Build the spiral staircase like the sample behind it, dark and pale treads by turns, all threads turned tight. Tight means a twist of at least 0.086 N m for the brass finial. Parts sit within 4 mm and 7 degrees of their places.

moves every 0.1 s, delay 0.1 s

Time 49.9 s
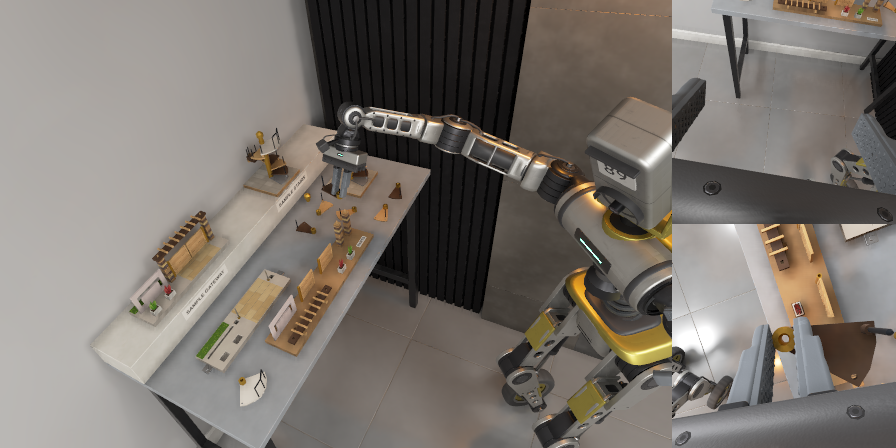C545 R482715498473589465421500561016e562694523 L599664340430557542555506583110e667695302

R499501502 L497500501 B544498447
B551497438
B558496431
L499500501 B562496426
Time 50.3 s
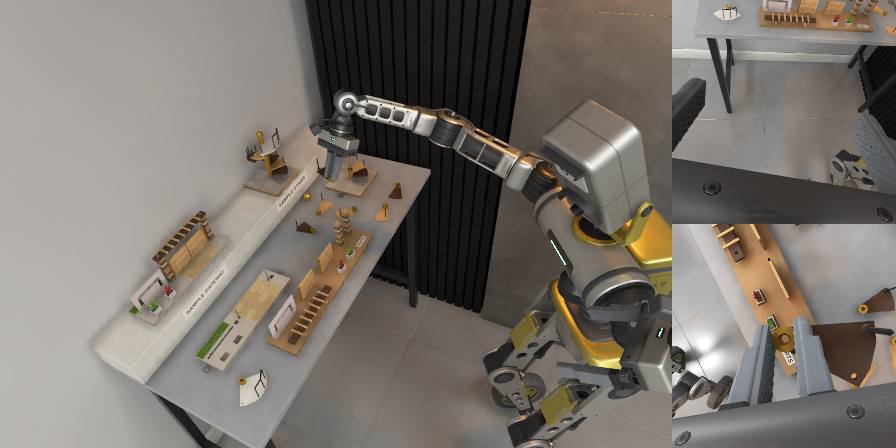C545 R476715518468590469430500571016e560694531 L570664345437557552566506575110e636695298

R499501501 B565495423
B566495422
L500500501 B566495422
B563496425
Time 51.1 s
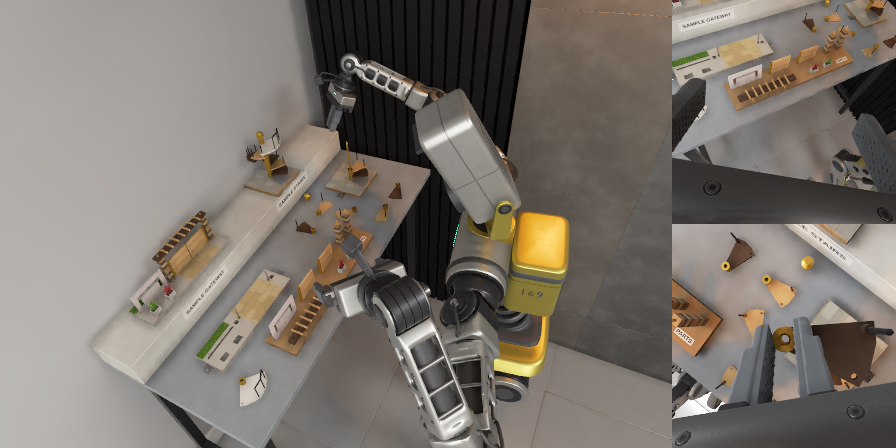C545 R478715582458590485467500594016e559694558 L488665386465558574592506539110e528695315

R500499498 L502499499 B529499465
B519500477
L502500498 B509500490
R500499498 L502500498
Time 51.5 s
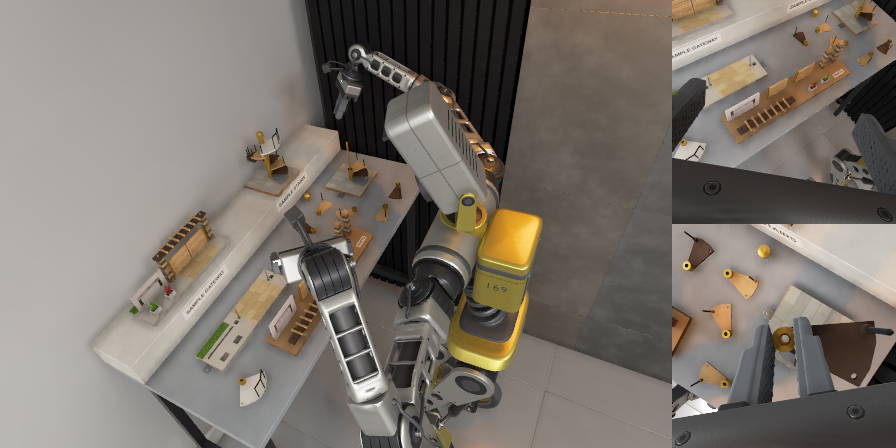C545 R483715598457590489478501597016e561694565 L471664402473558577596506529110e504695326

hold
hold
hold
R500500501 L500500500
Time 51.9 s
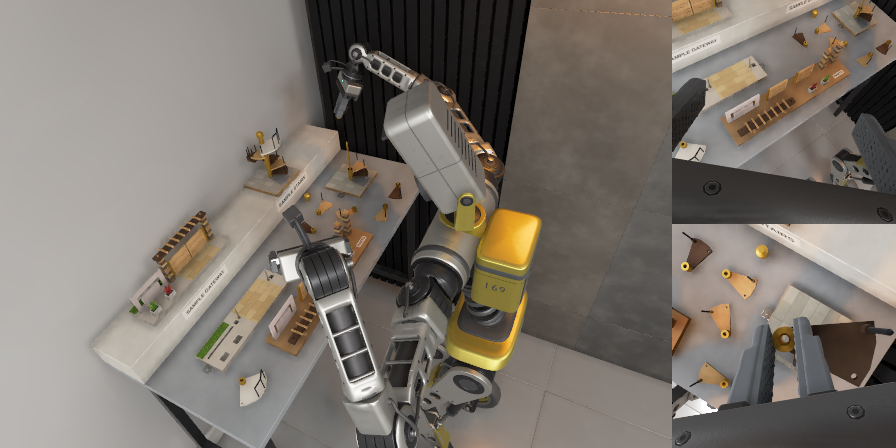C545 R483715598457590490478500597016e561694565 L471664401473558577596506528110e503695327

hold
hold
hold
R504510502500501500500
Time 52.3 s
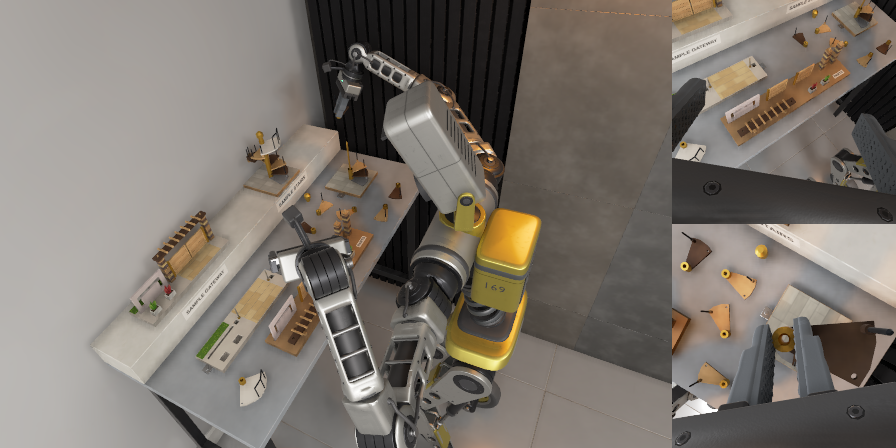C545 R483715598457590490478500597016e561694565 L471664401473558577596506528110e503695327

R507521504
R511532507500502500500
R513536508500503500500
R513535508
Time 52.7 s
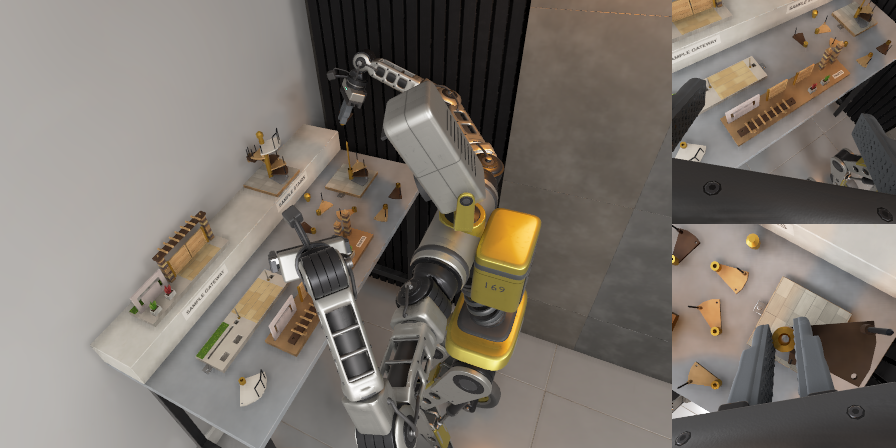C545 R486725600456590491480500598016e565698567 L471664402473558577596506528110e503695327

R511530507500502501500
R506518504
R502506501
hold
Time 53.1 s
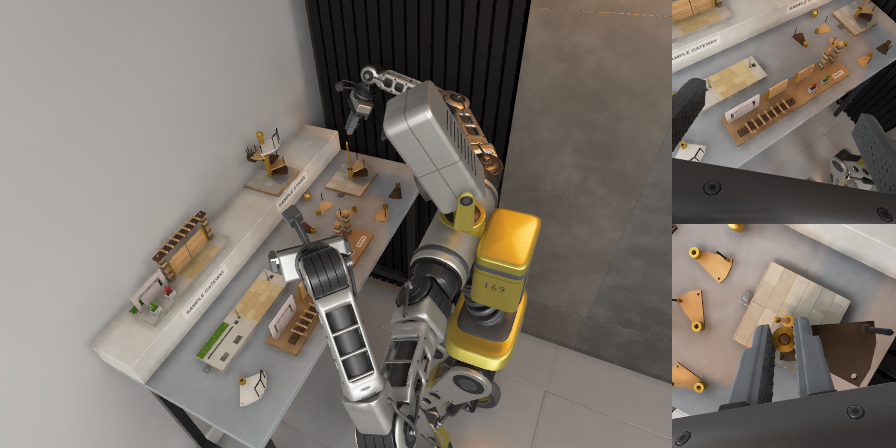C545 R490735603455589492483500598016e573704569 L471664402473558577596506528110e503695327

hold
R497502497500499500500
R493505494
R491507493500499499500
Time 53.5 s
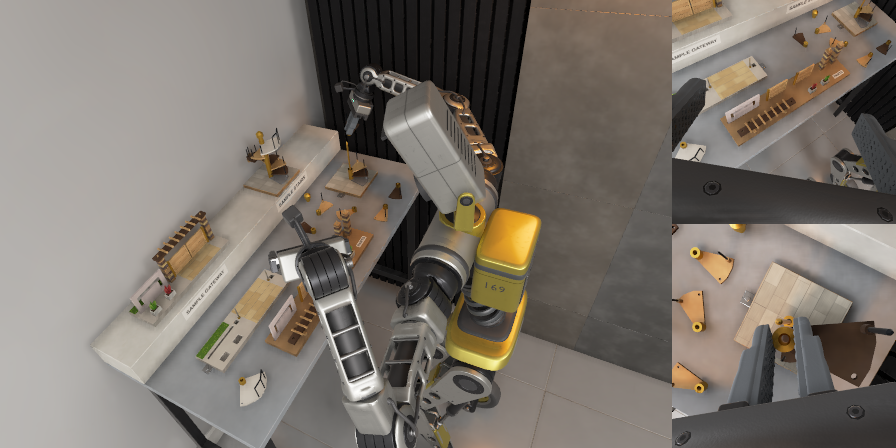C545 R489736602456589492482500598016e573704569 L471664402473558577596506528110e503695327

R492507494500498499500
R496509496
R499511499
R500510500
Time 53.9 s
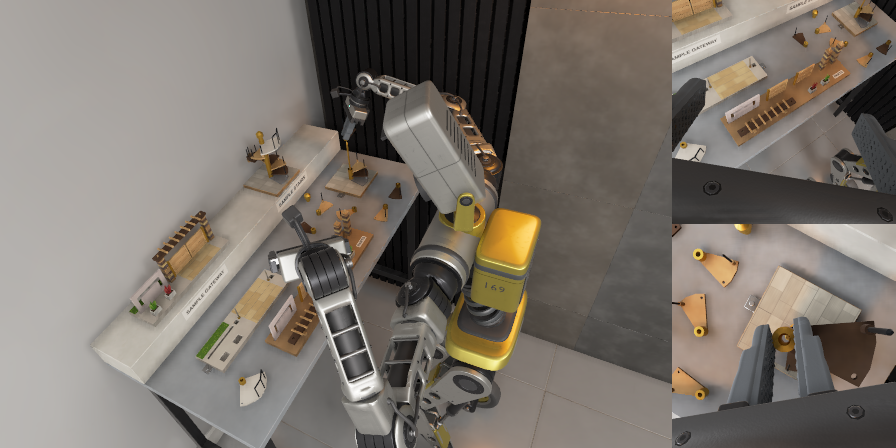C545 R486740599457590491480500598016e571705568 L471664401473558577596506528110e503695327

R500509500
R500511500
R500514500
R500519500
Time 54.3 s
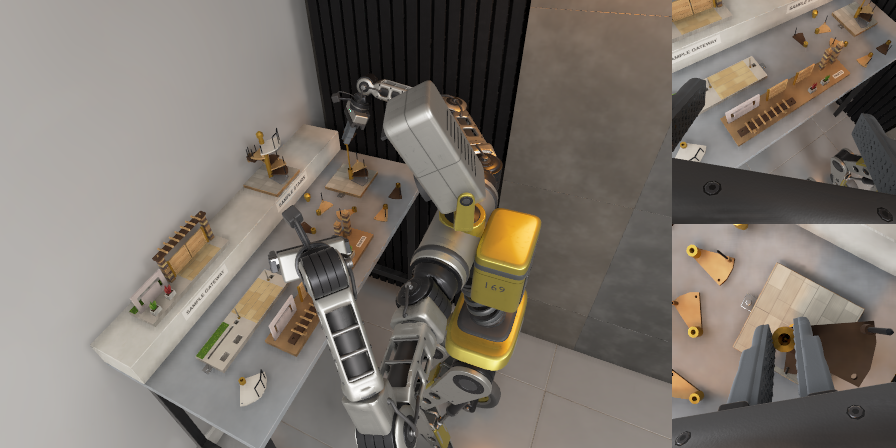C545 R486744600457590491480500598016e571707569 L471664401473558577596506528110e503695327

R500525500
R500529500
R500529500
R500525500
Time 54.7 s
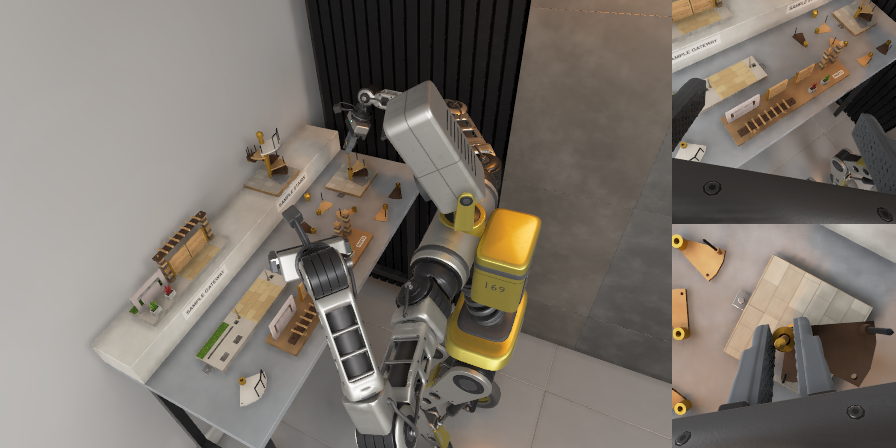C545 R486757600456590491480500598016e572711569 L471664402473558577596506528110e503695327

R500519500
R500513500
R500510500
R500510500
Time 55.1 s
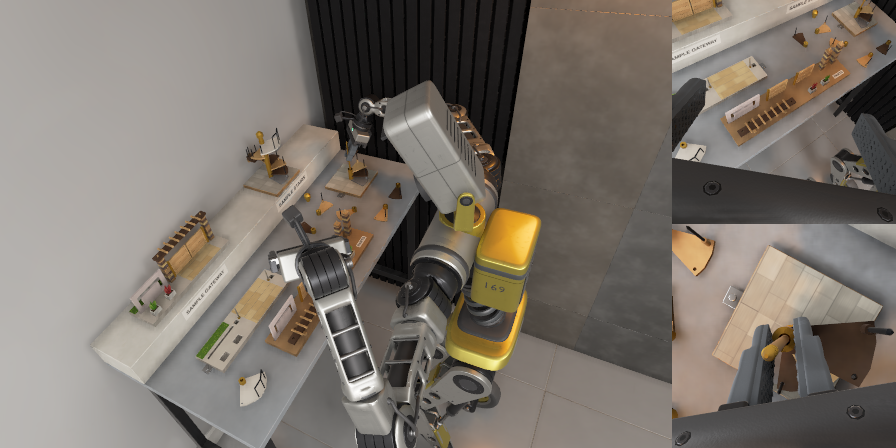C545 R486763600456590491480500598016e573714568 L471664401473558577596506528110e503695327

R500510500
R500506500
hold
hold
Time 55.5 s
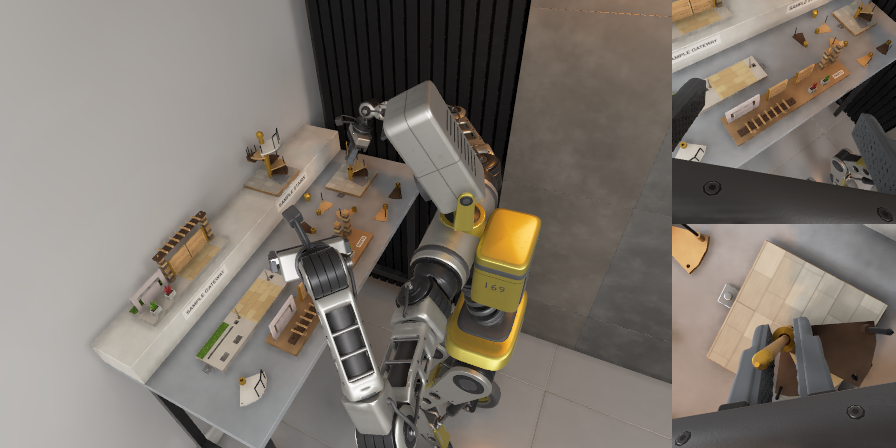C545 R486766600456590491480500598016e572715568 L471664402473558577596506528110e503695327

R500505500
R500511500
R500514500
R500511500
R500507500
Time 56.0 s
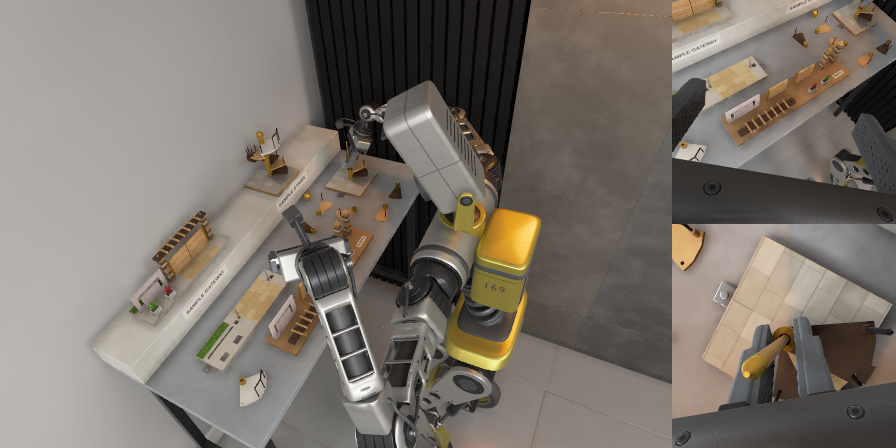C545 R486770600457590491480500598016e572716568 L471664402473558577596506528110e503695327

R500504500500500500518
R500502500
hold
hold
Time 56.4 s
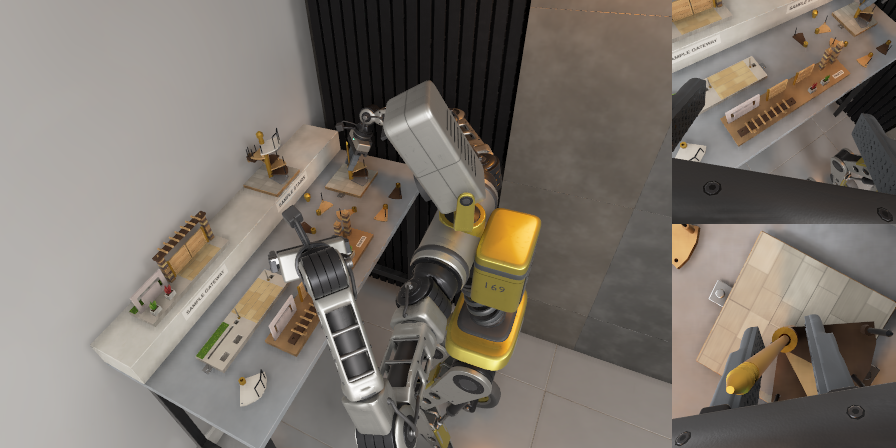C545 R486772600457590491480500598034e572717568 L471664401473558577596506528110e503695327

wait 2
R500488500500501500500
R499476500500503500500
R491466500500509500500
R480463500500515500500e488483500
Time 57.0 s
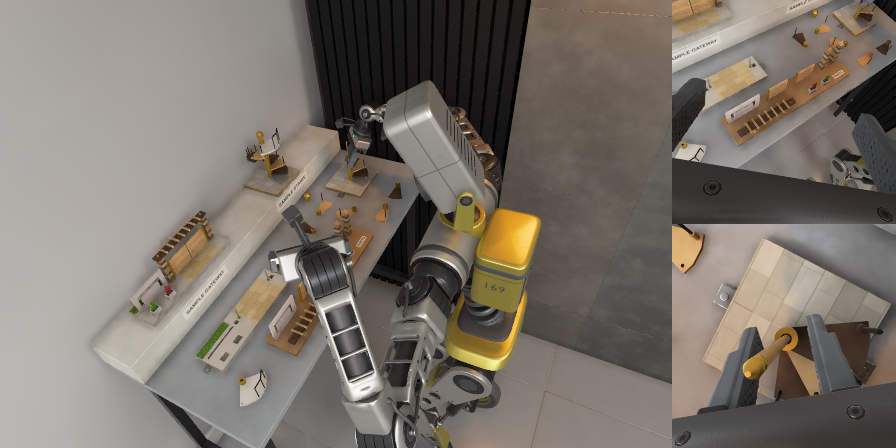C545 R486765600456590493484500599034e572714568 L471664402473558577596506528110e503695327

R468467498500518500500
R461474495500519500500
R457482488500520500500
R457488482501520500500
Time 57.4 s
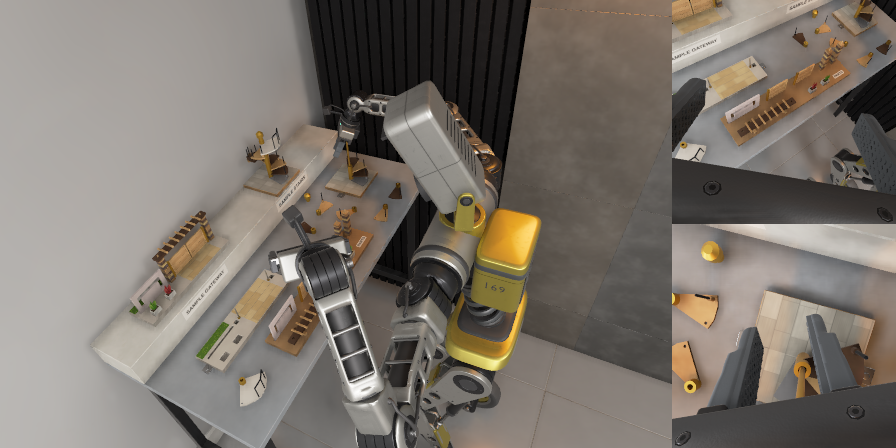C545 R472752598456590504510500599034e560708566 L471664402473558577596506528110e503695327

R461495474501519500500
R468502467500519501500
R477509461500520501500
R486516458500520500505
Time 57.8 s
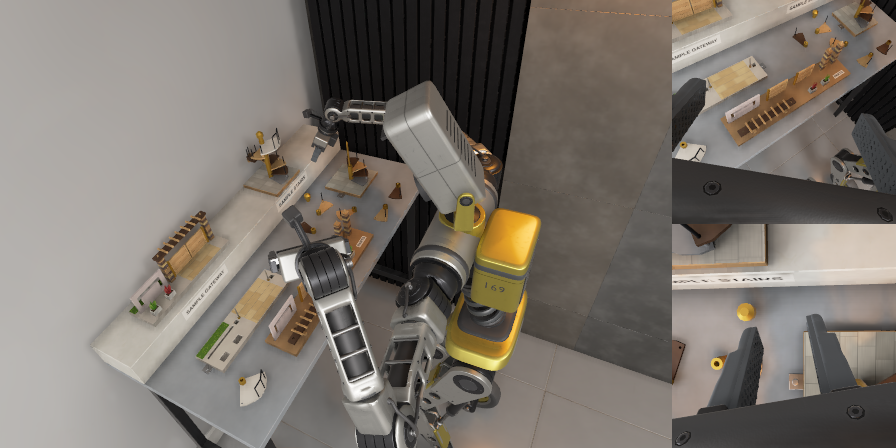C545 R456751587458589517538500593034e549706563 L471664401473558577596506528110e503695327

R494521457500520500500
R501526458500520500500
R506530462500519500500
R508532467499519500500
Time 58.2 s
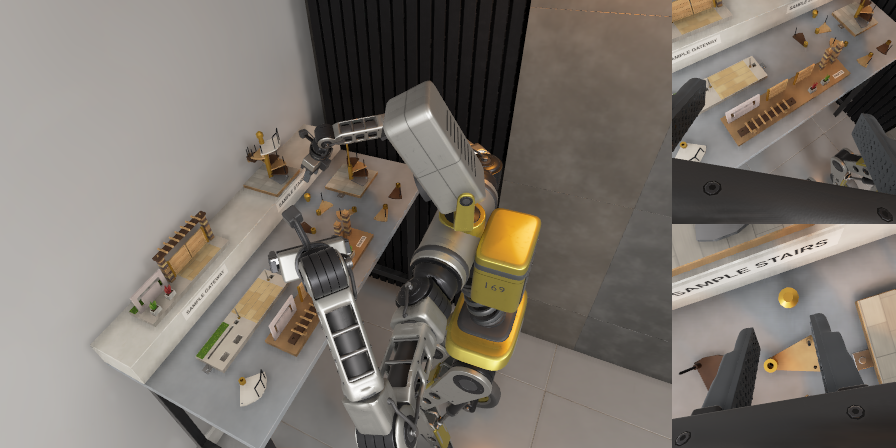C545 R454761569465589529563499578039e544709560 L471664401473558577596506528110e503695327

R507530477499516501500
R505525486500512501500
R503515494500507500500
hold
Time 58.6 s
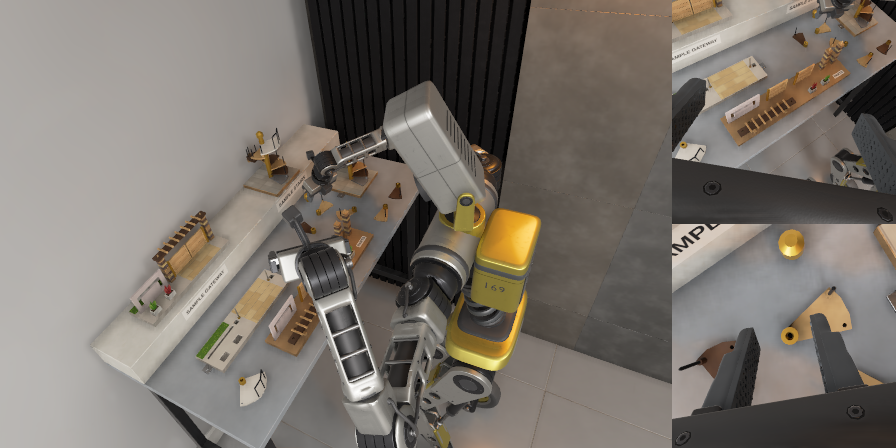C545 R456772560471589535577500563039e541713558 L471664402473558577596506528110e503695327

hold
hold
R500511501500502500500
R499522502500504500500
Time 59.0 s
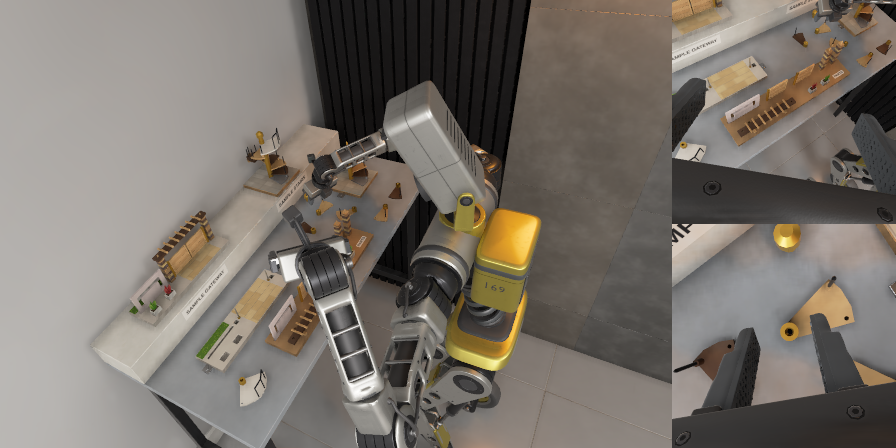C545 R456773560472589536578500562039e541713558 L471664401473558577596506528110e503695327

R499529501
R499528501500502500500e494510495
R500522500
R500514500
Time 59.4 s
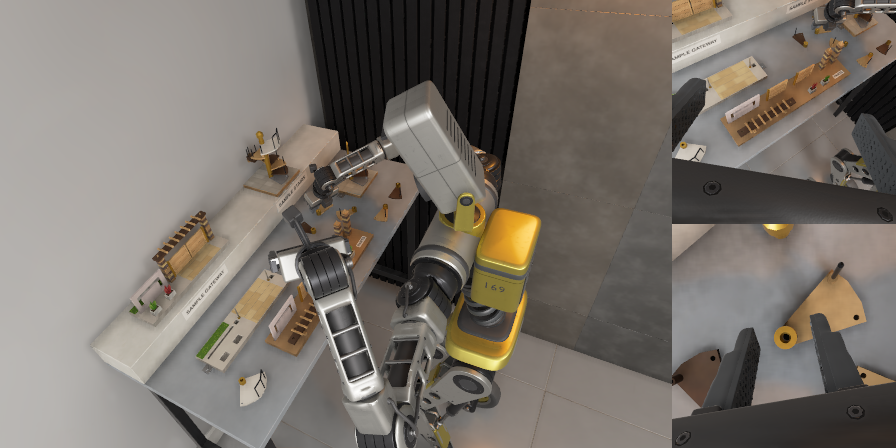C545 R456785560474589537581500559039e538718556 L471664401473558577596506528110e503695327

R500507500
R500504500
hold
hold
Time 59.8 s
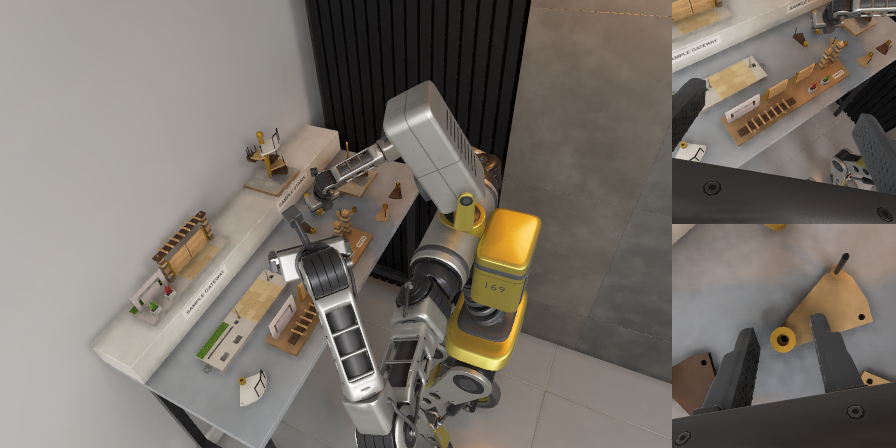C545 R456788560473589537581500559039e538719556 L471664402473558577596506528110e503695327

R500499500500500500461
hold
R500500500
hold
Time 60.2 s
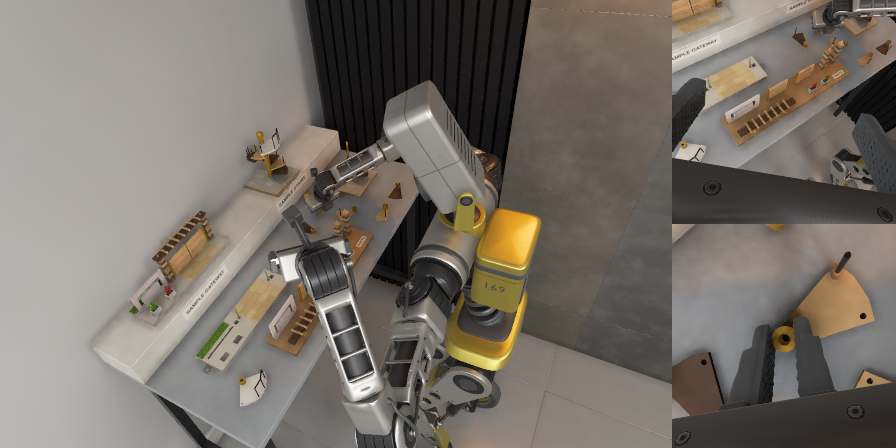C545 R456788560473589537581500559016e538719556 L471664402473558577596506528110e503695327

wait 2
R500489500500498500500
R501476501500495500500
R504464507500489500500
R508458512499484500500
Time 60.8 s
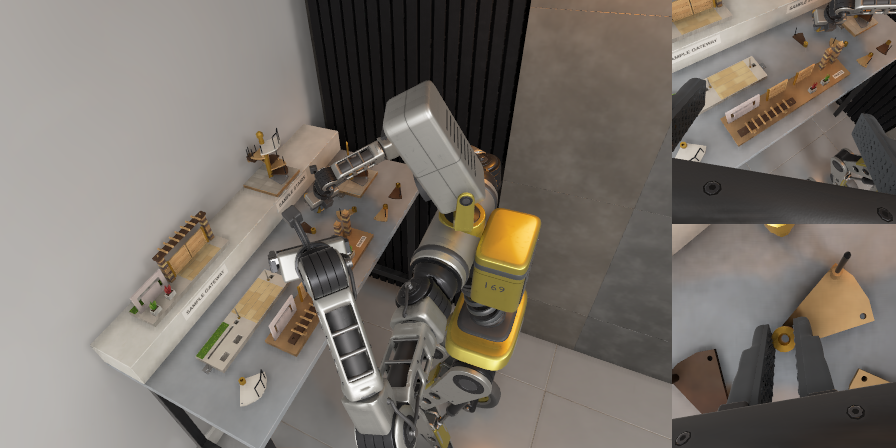C545 R456783560472589536579500562016e540717557 L471664402473558577596506528110e503695327

R513456518499481500500
R515458521500481500500
R517461524500481500500
R518463526500481500500
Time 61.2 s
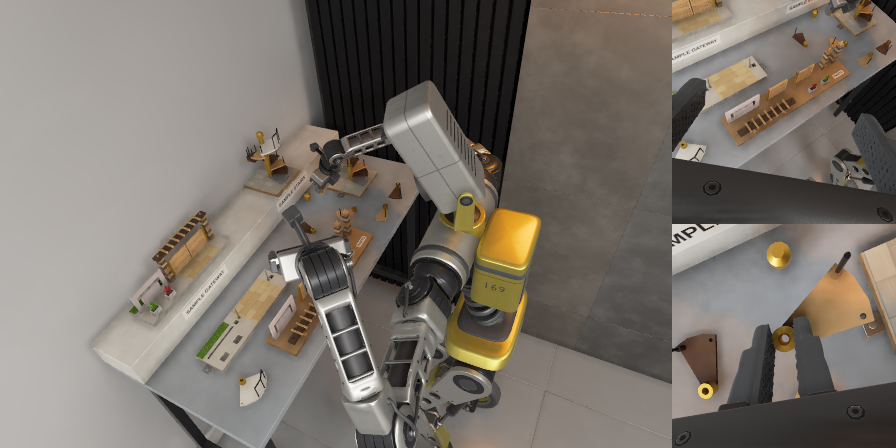C545 R462763568463589526558500582016e555708565 L471664402473558577596506528110e503695327

R520465528500481500500
R522467529500481500500
R523470531500481500500
R524472533501481500500
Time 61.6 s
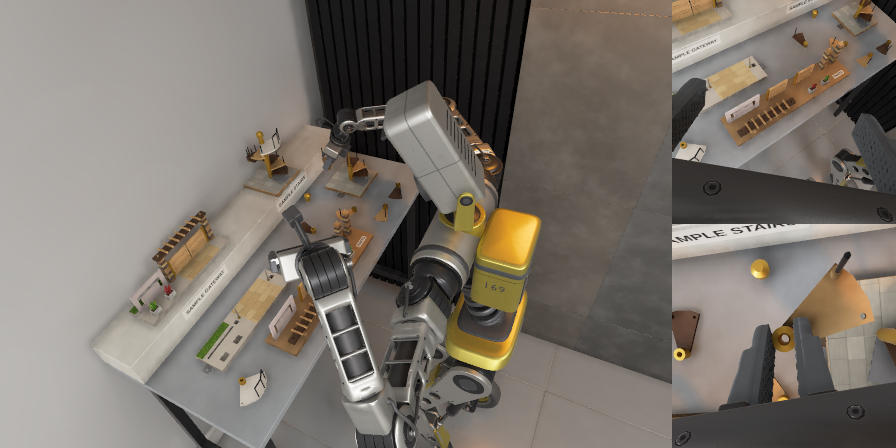C545 R471748580457589514533500594016e568705568 L471664401473558577596506528110e503695327

R525476535501480500500
R525479535500481500500
R523486532500483500500
R518492525501486500500
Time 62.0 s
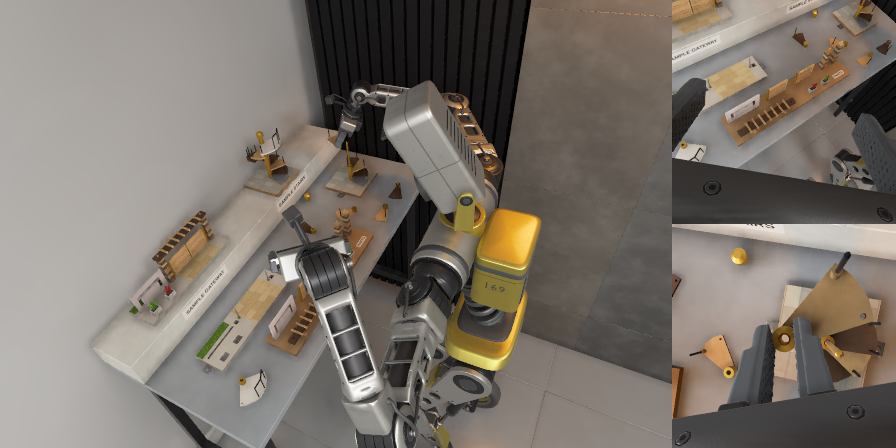C545 R481739593455589504509500600016e573704569 L471664401473558577596506528110e503695327

R511497515
R504499505e501496500
R500500500500499499500
hold
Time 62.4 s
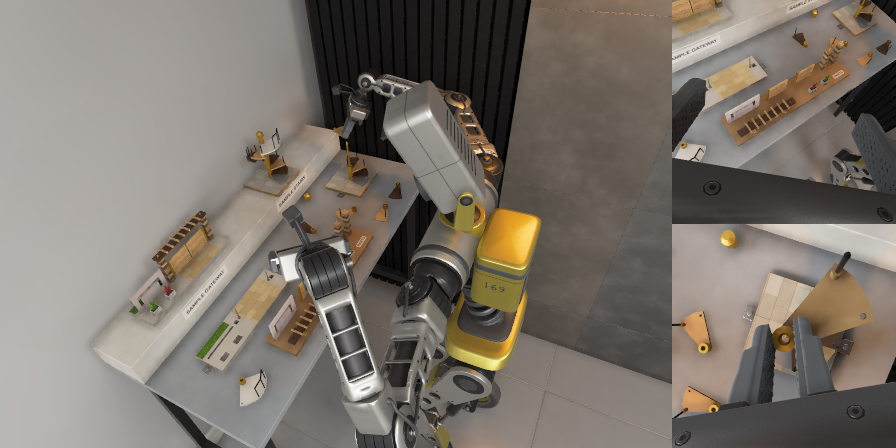C545 R486737600454589499497500600016e574703569 L471664402473558577596506528110e503695327

R500500500500500500500
hold
R500500500
R500501500
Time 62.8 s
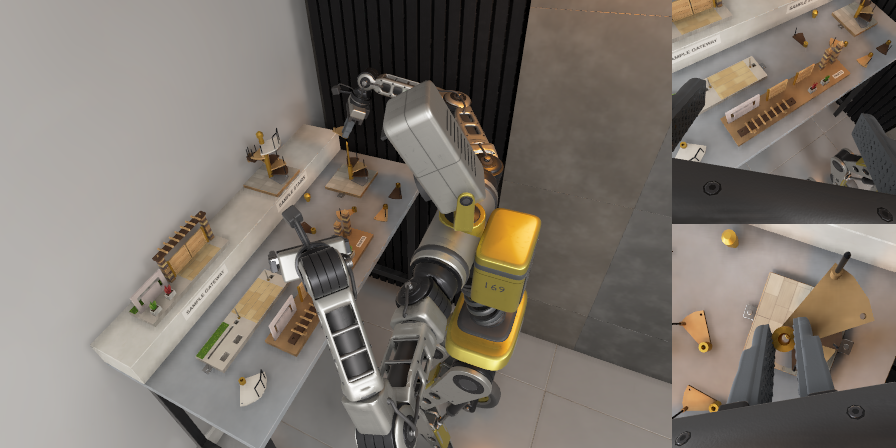C545 R486737600455589498496500600016e574703569 L471664402473558577596506528110e503695327

R500507500
R500512500
R500512500
R500510500
